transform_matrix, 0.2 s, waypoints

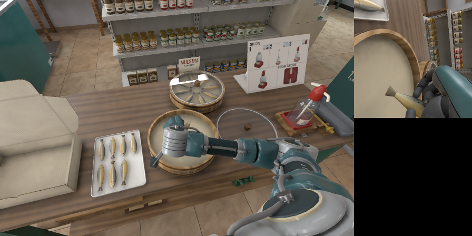R 470 -244 925, 7 -58 -81, 99 13 -1, 11, tips 17 29 106, 17 64 108, 6 45 63, -10 43 56, -22 42 51. Base. Camera 121 -40 1497, 58 -30 -76, -47 -88 0
matrix: -0.112 0.991 0.071 0.470 0.805 0.133 -0.578 -0.244 -0.582 -0.007 -0.813 0.925; gripper: 0.011; thumb: 0.017 0.029 0.106; index: 0.017 0.064 0.108; middle: 0.006 0.045 0.063; ring: -0.010 0.043 0.056; little: -0.022 0.042 0.051
base: 0.000 0.000 0.000

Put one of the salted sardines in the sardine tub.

matrix: 0.023 0.999 -0.024 0.469 0.825 -0.033 -0.565 -0.279 -0.565 -0.007 -0.825 0.925; gripper: 0.000; thumb: 0.017 0.035 0.103; index: 0.019 0.057 0.105
